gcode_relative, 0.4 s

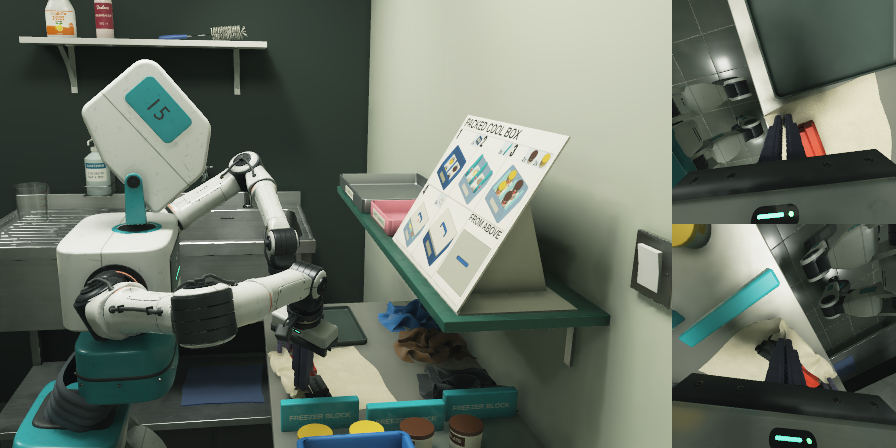R 403 -159 48, 0 31 -95, -74 64 21, 2. L 381 51 30, 0 0 -100, 99 -10 0, 7. Base. Camera 280 -1344 673, 15 96 -24, 99 -15 1

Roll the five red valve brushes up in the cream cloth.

T1 G91 G1 X1.1 Y-0.7 Z9.5 A0.0 B0.0 C0.0 S0.0
T2 G91 G1 X-0.1 Y0.3 Z16.6 A0.0 B0.0 C2.1 S4.2
